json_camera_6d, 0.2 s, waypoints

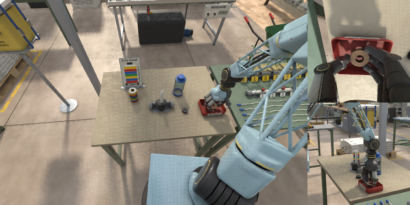R 415 17 948, 0 58 81, -100 8 -5, 51, tips 0 -35 176, 30 24 177, 0 39 179, -30 25 177. Camera 828, 0 -58 -82
{"arm": {"position": [0.415, 0.017, 0.948], "rotation": [0.092, 0.809, -0.581, -0.996, 0.076, -0.052], "gripper": 0.051, "thumb": [0.000, -0.035, 0.176], "index": [0.030, 0.024, 0.177], "middle": [0.000, 0.039, 0.179], "ring": [-0.030, 0.025, 0.177]}}

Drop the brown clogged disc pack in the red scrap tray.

{"arm": {"position": [0.415, 0.017, 0.948], "rotation": [0.092, 0.809, -0.581, -0.996, 0.075, -0.052], "gripper": 0.052, "thumb": [0.000, -0.036, 0.176], "index": [0.030, 0.025, 0.177], "middle": [0.000, 0.040, 0.179], "ring": [-0.030, 0.026, 0.177]}}
